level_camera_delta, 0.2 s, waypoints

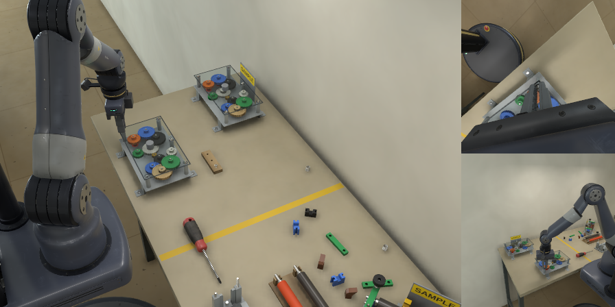R -324 997 1141, 0 100 -1, -6 1 100, 8. Base. Camera 1907, 0 70 72, 100 1 0

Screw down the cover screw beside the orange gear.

R501501499500554499492 B500500500
